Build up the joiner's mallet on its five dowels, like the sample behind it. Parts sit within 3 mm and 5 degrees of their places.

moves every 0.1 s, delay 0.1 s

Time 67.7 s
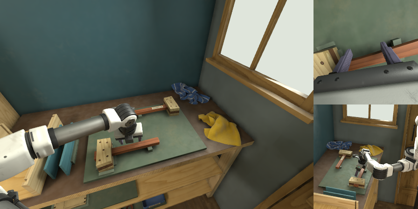C537 R468633354493596528598501519072e410563274

R501465495
R503462487
R505463480
R505467475
R506473474e499489480
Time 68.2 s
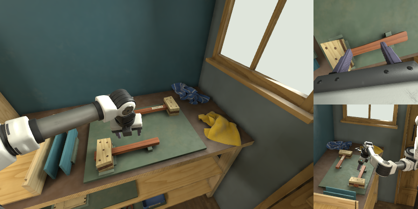C537 R469615348493596528598501519072e410554268

R505481479e499494485
R504487486
R502494493
hold
R500500500
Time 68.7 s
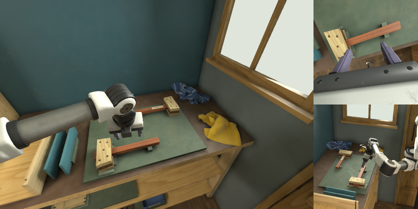C537 R471607339493596528598502519072e410550261

hold
R500500500
hold
hold
hold
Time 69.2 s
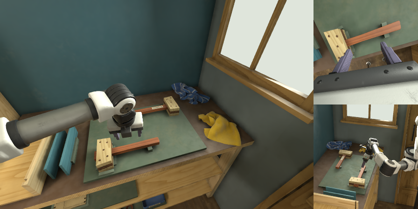C537 R471607339493596527598502519072e410550261

hold
hold
hold
hold
hold
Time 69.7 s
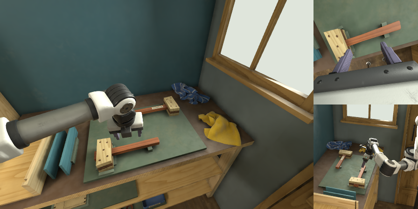C537 R471607339493596527598502519072e410550261

done
